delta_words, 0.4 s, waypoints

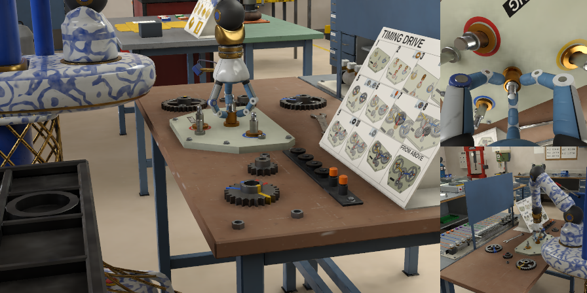R 19 413 1683, 0 100 0, 79 0 61, 27, tips 0 -25 132, 18 10 133, -17 9 133. Base. Camera 452, -1 28 96, 100 3 0

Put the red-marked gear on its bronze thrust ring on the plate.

R right 6 up 52 away 40 tipaway 0 open 23t500491501i510506501m489507501 B500500500
